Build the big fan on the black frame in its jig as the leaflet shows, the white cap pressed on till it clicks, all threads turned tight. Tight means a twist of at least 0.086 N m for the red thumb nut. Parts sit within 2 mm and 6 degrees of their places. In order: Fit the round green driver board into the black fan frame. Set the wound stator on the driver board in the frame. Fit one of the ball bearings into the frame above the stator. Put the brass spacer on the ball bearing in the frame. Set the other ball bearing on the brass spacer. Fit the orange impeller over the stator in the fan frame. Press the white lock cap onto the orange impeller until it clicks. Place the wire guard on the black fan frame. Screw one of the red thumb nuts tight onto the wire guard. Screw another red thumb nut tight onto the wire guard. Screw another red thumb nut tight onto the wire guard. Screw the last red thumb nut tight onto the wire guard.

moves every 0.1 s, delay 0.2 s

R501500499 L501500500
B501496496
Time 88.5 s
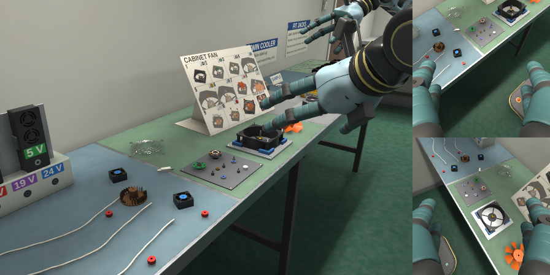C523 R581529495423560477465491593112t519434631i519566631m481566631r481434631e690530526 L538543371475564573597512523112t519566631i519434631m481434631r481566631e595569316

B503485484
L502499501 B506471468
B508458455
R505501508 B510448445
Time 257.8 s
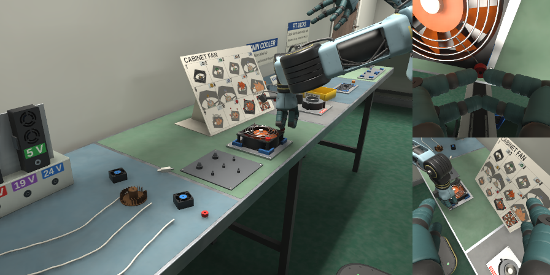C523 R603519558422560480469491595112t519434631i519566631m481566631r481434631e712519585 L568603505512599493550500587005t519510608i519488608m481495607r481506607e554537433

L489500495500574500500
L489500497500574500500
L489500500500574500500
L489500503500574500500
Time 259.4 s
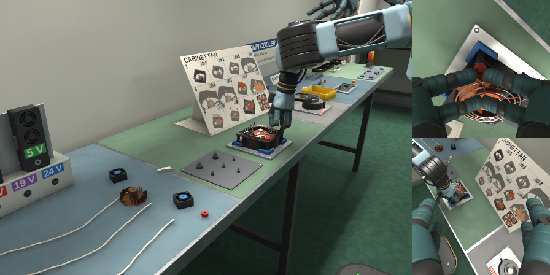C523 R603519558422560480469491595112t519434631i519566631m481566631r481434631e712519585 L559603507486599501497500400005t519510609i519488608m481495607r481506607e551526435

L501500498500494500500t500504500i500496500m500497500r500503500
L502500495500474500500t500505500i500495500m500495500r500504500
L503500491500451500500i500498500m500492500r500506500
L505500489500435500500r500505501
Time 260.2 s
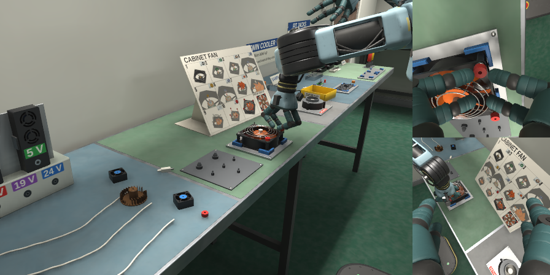C523 R603519558422560480469491595112t519434631i519566631m481566631r481434631e712519585 L560603503490599491570500428014t519515609i519485609m481486608r481514608e552529435

L512500498500426500500
L512500500500426500500
L511500502500427500500e502508497
L510499505500427500500
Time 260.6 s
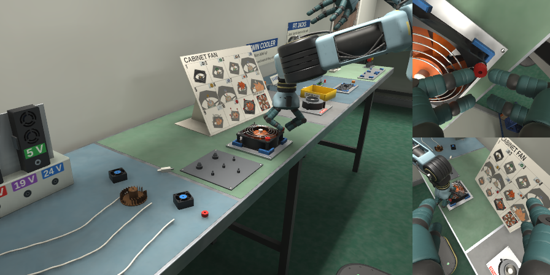C523 R603519558422560480469491595112t519434631i519566631m481566631r481434631e712519585 L564603502501599487600500509014t519515609i519485609m481485609r481515609e553533435

L508499507500427499500
L506499509500427499500
L504500509500427500500
L502500510500426500500
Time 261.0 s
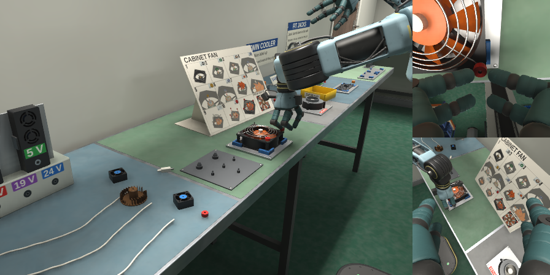C523 R603519558422560480469491595112t519434631i519566631m481566631r481434631e712520585 L568603505512599492557500582014t519515609i519485609m481485609r481515609e554536434

L500500510500426500500
L497500509500426500500
L495500508500427500500
L493500507500427500500
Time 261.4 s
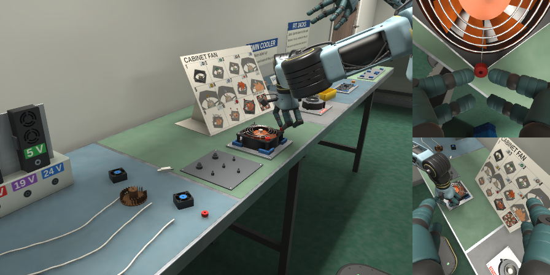C523 R603519558422560480469491595112t519434631i519566631m481566631r481434631e712520585 L568603509513599504472500596014t519515609i519485609m481485609r481515609e555539431

L491499506501427500500
L490499503500426500500
L489499501500426500500
L490500498500426500500
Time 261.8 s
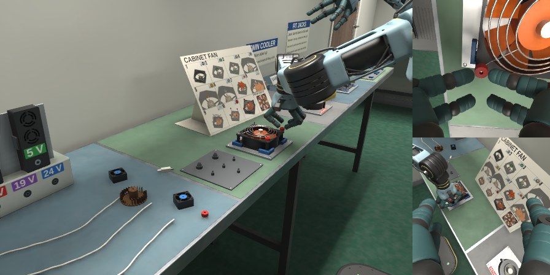C523 R603519558422560480469491595112t519434631i519566631m481566631r481434631e712520585 L565603512506599513408500540014t519515609i519485609m481485609r481515609e556542428

L491500497501431500500
L494500496501451500500
hold
L499500498
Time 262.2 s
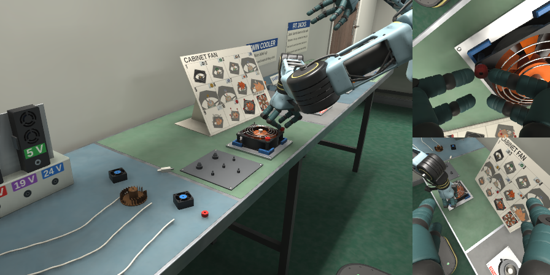C523 R603519558422560480469491595112t519434631i519566631m481566631r481434631e712520585 L561603511494599513410500457014t519515609i519485609m481485609r481515609e559546428

L500499499500498500500
hold
hold
L500500499t500495500i500504500m500505500r500495500
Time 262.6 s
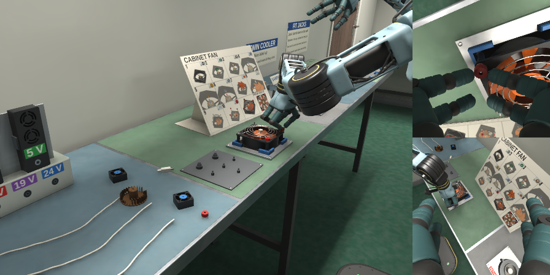C523 R603519558422560480469491595112t519434631i519566631m481566631r481434631e712520585 L561603511493599512417501445014t519515609i519485609m481485609r481515609e559547428

L500500500500499500500
L499500500500498500500t500495500i500504500m500505500
L500499499t500500501i500504500m500505500r500495500
L500500499500498500500t500501500i500500501m500505500r500495500
L501500499500502500500m500505500
